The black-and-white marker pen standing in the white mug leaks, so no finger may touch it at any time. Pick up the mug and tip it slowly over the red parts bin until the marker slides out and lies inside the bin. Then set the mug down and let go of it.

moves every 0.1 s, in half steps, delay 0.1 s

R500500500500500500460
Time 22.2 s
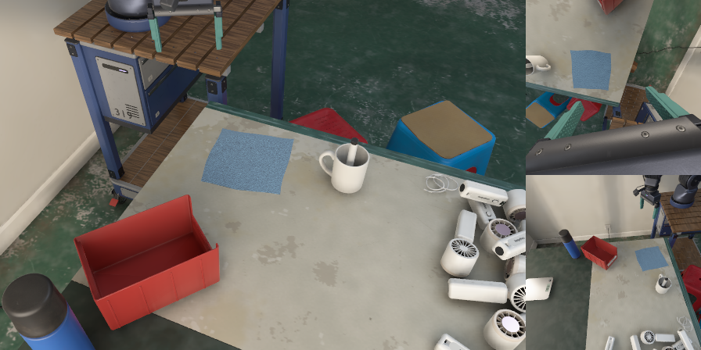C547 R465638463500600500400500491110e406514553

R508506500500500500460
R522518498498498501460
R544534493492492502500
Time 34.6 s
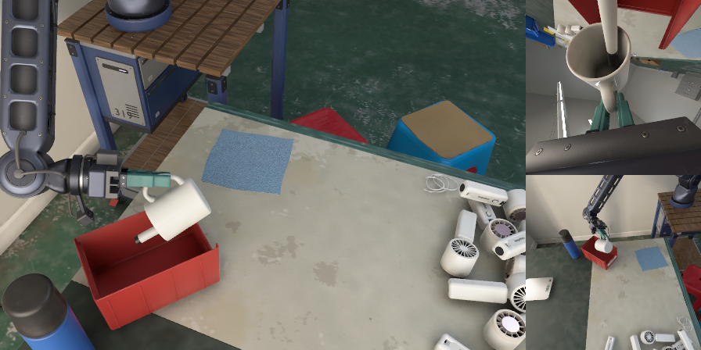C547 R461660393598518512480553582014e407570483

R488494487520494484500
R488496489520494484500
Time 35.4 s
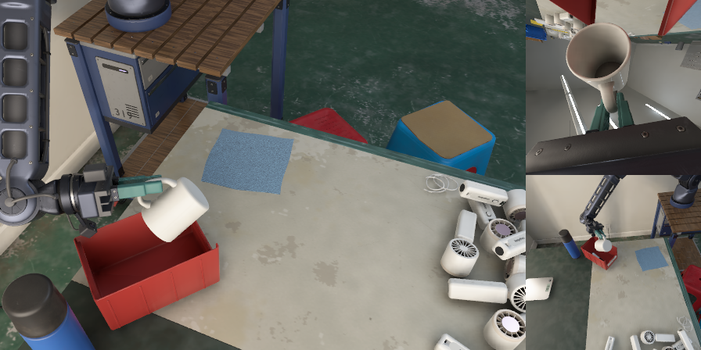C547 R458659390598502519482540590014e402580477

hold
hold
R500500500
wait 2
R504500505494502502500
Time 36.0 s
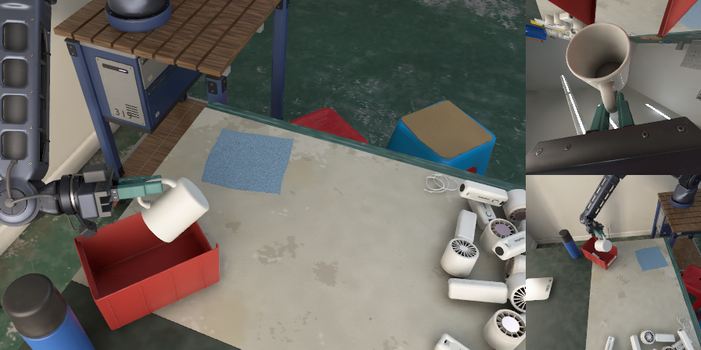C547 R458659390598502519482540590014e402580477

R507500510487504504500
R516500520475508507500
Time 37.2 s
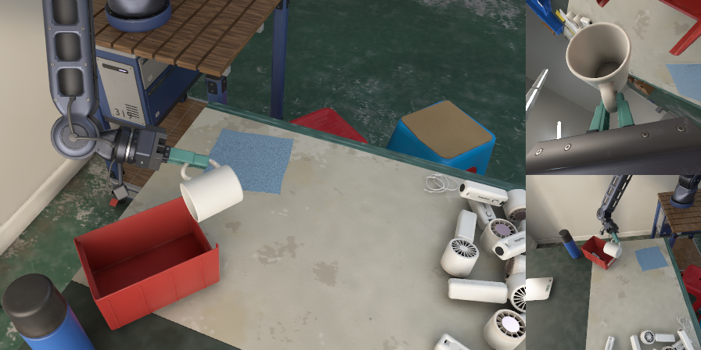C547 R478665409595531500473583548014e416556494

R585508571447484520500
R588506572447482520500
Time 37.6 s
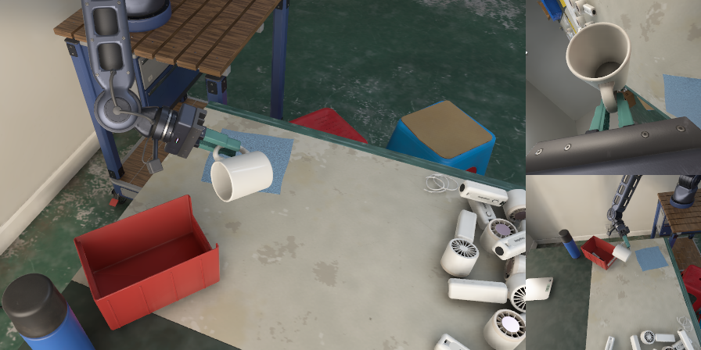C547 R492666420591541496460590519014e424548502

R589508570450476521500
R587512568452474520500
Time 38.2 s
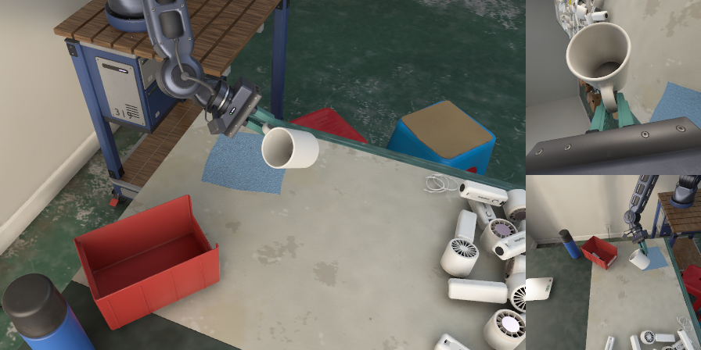C547 R513670437583556495445579474014e436540513

R575526551455468524500
R569530544457468523500
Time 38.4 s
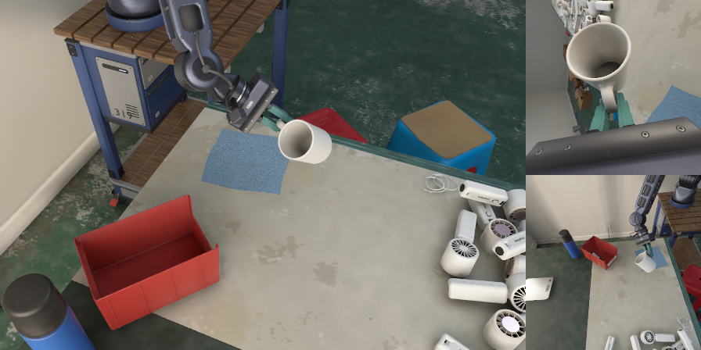C547 R520672441579561495443571459014e441539516

R564534540457468523500
R558538533457468523500
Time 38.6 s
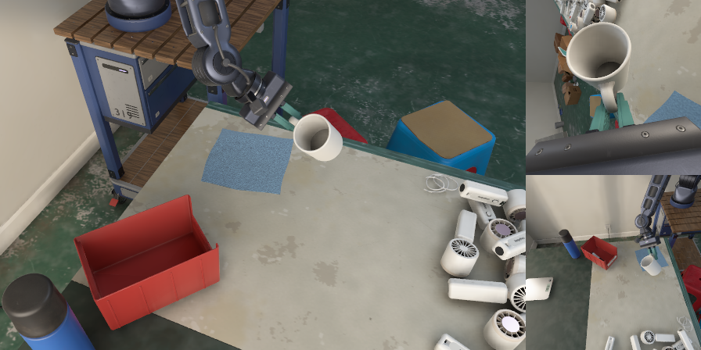C547 R526675445575566495442561446014e445539518

R554542528457468523500
R548546521457468523500
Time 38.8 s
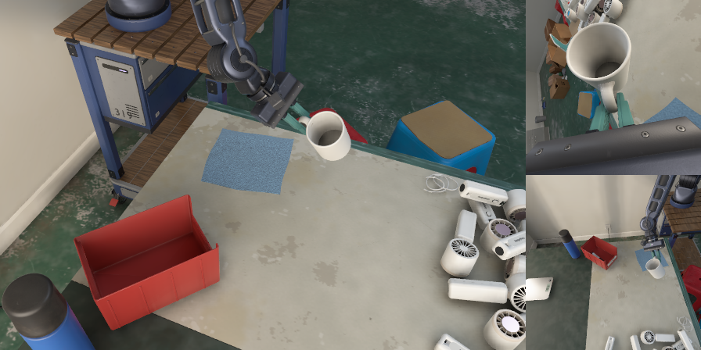C547 R530678447571570493444550434014e449539520

R542550515457468525500
R536556508457468525500
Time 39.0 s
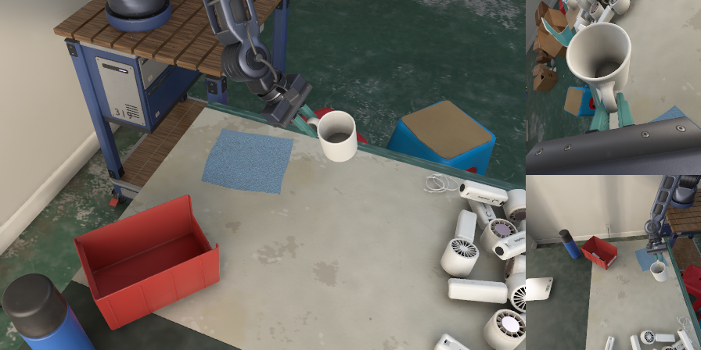C547 R534682449567574491448538424014e453540521

R530560502457468523500
R526572497457470523500
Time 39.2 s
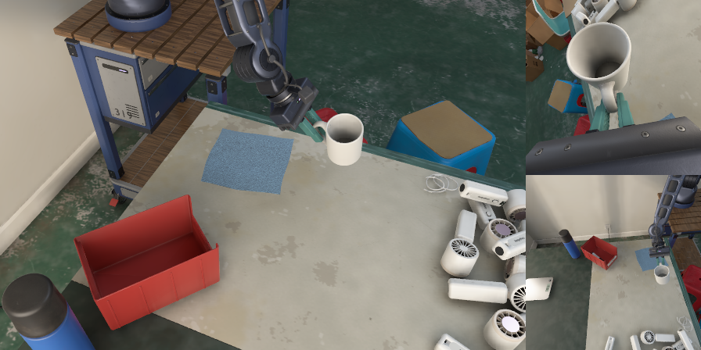C547 R537687450562578488453524415014e456542521

R522582496460474520500e543544475
R518590499473482514500e541552469
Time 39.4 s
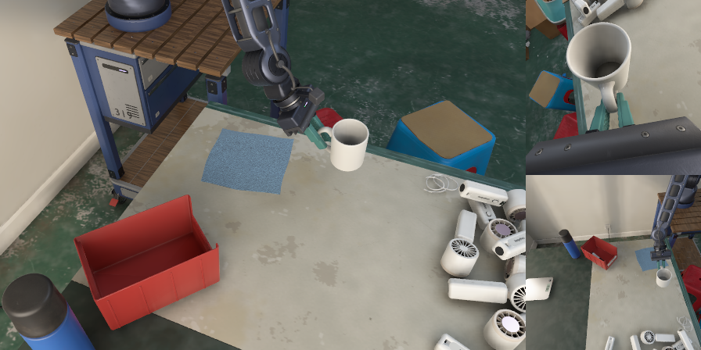C547 R539693449558580483459511409014e460545520

R513588502485490506500
R509576504
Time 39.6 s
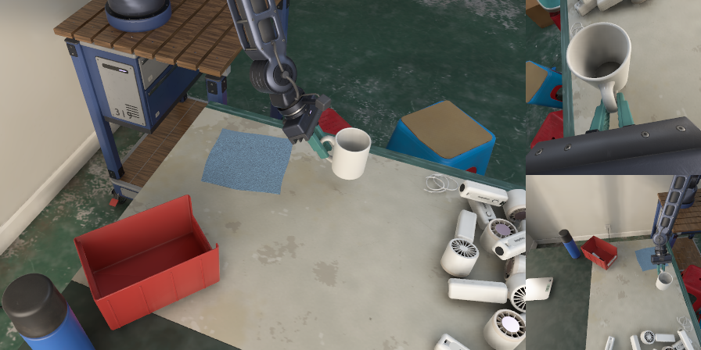C547 R541700449556581480464502407014e463549518

R506562505
R502542501
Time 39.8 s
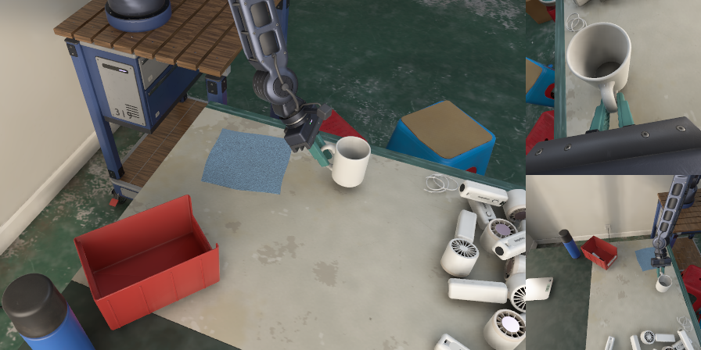C547 R542708450555581480465501406014e467555514

R502526499
R499514498
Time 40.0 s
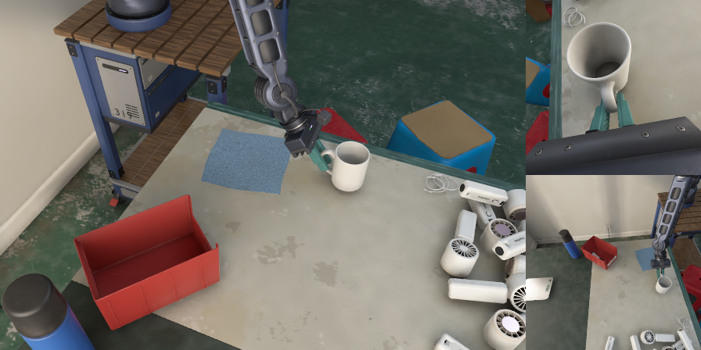C547 R542710450555581479465500406014e468556513

R500504500
hold
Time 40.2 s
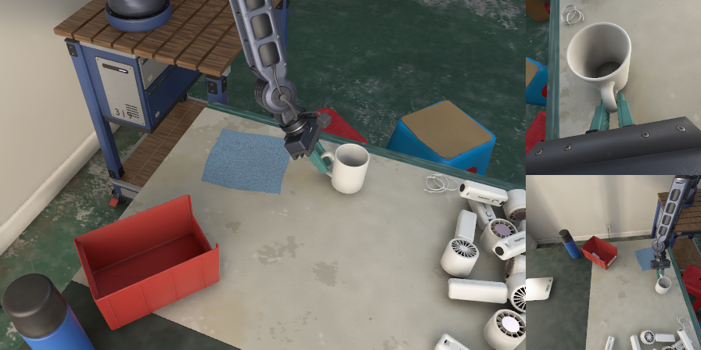C547 R542712450555581479465500407014e469557513

hold
R502500499500500500540
R502500499500500500540
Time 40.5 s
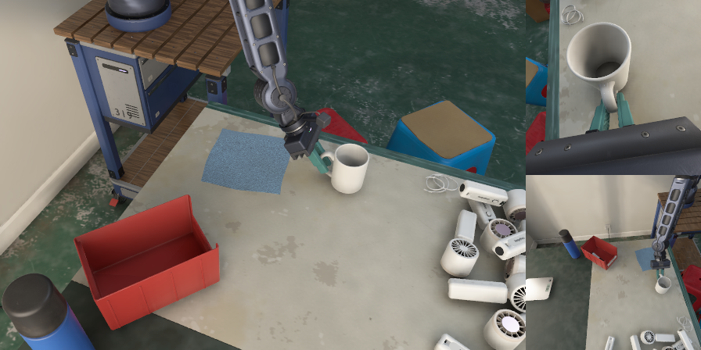C547 R542712450555581479464500407014e469557513

R500500500500500500540
R500500500500500500540
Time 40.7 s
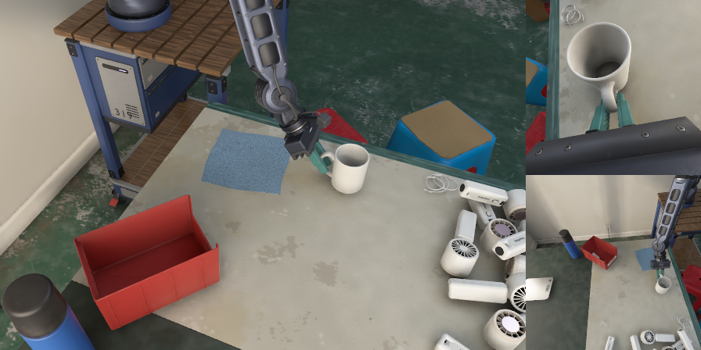C547 R542712450555581479464500407014e469557513

R500500500500500500540
R500500500500500500531
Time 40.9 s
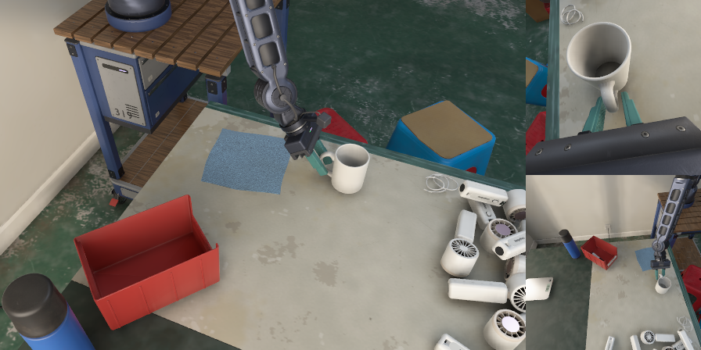C547 R542712450555581479464500407039e469557513

hold
hold
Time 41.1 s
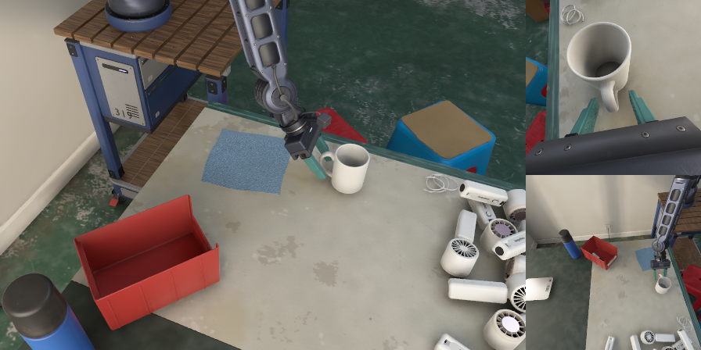C547 R542712450555581479464500407054e469557513

hold
R500500500
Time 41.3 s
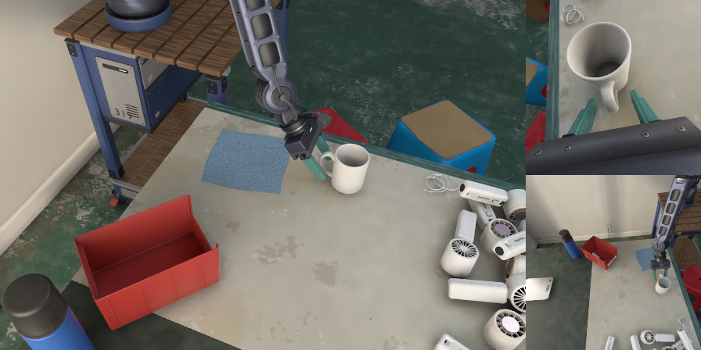C547 R542712450555581479464500407059e469557513

R498494501
R494484502
R487466506
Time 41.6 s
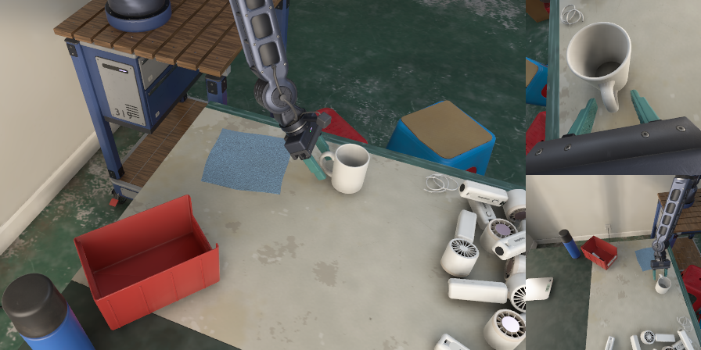C547 R542711450555581479464500407059e469557513

R479448508
R472428510
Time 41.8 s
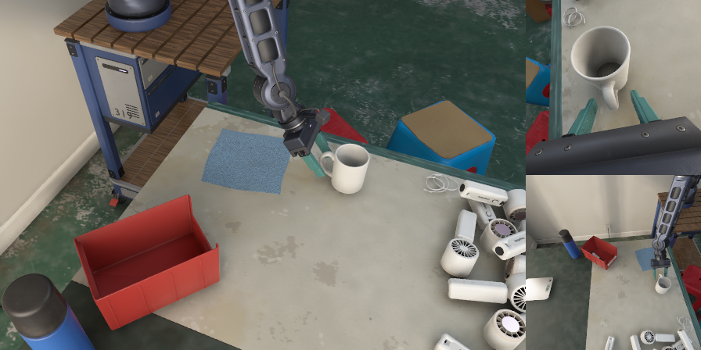C547 R541709450555581479464500407059e468555514

R466410512
R465396514
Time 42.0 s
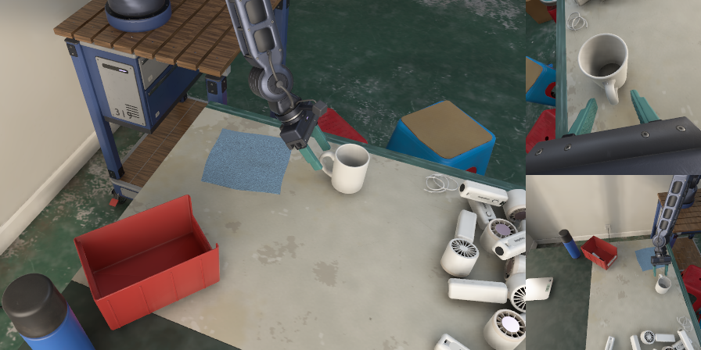C547 R538703451555581479464500407059e465551516

R463388515
R465390514
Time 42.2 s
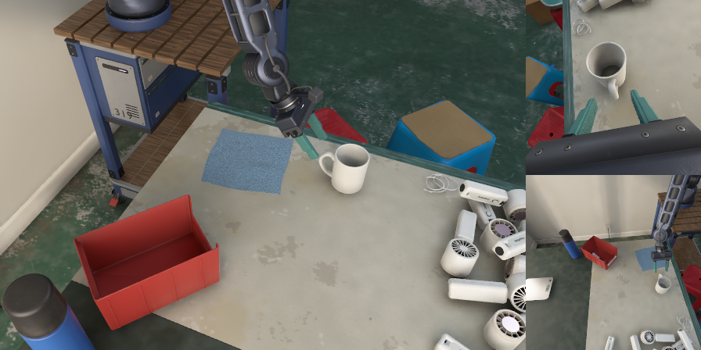C547 R536694452555581479464500407059e460545519

R468400513
R474418512
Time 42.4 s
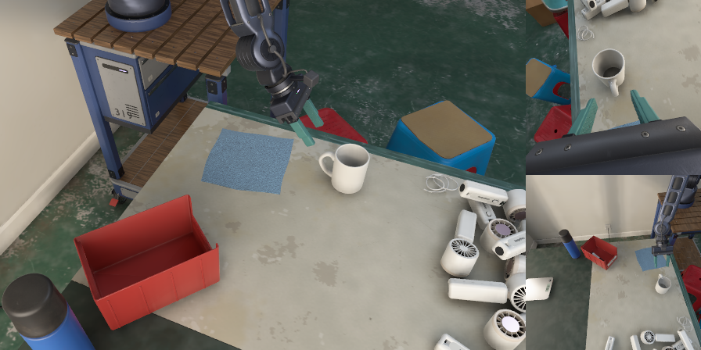C547 R533685453555581479464500407059e456539525

R481438508
R487460504
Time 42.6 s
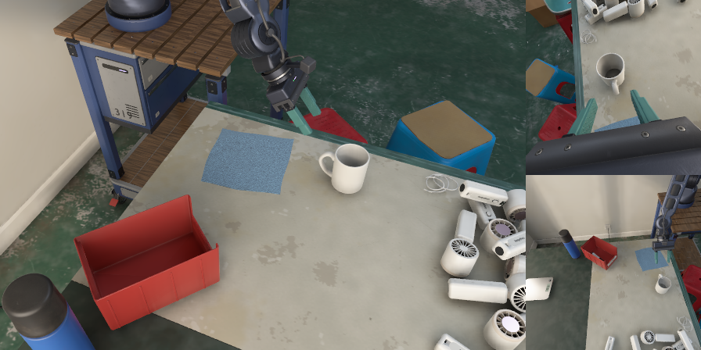C547 R530677454555581479464500407059e452533531

hold
hold
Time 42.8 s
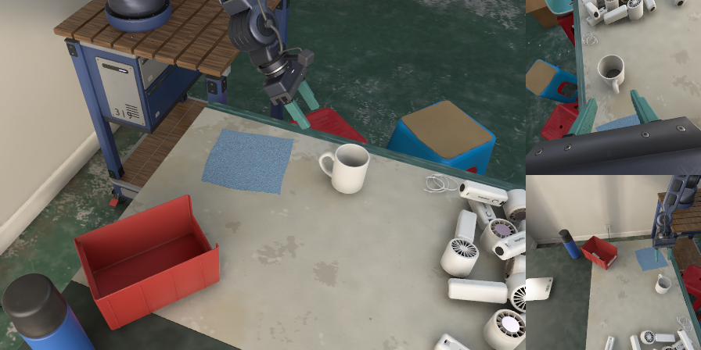C547 R530675454555581479464500407059e451532533

hold
hold
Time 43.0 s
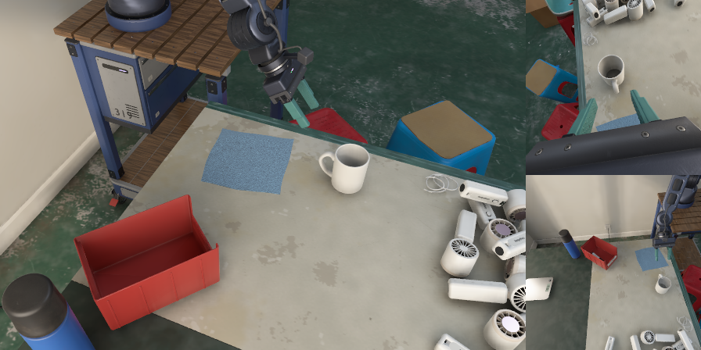C547 R529675454555581479464500407059e451532533

hold
hold
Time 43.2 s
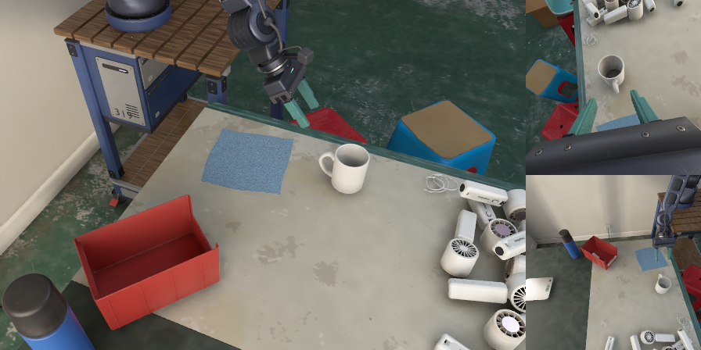C547 R529675454555581479464500407059e451532533

hold
hold
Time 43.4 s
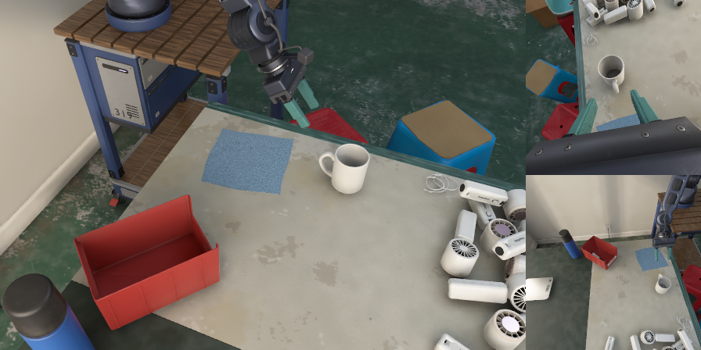C547 R529675454555581479464500407059e451532533

hold
hold
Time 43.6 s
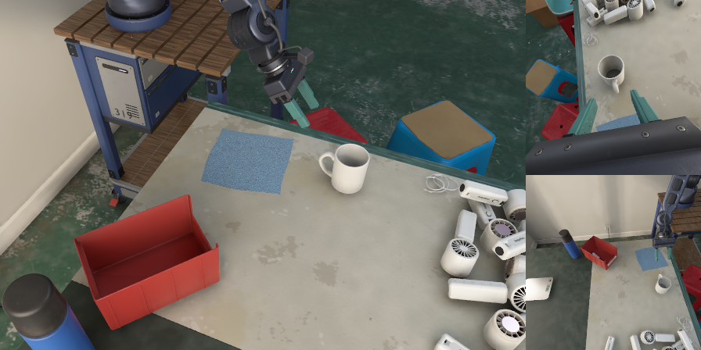C547 R529675454555581479464500407059e451532533

hold
hold
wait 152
done
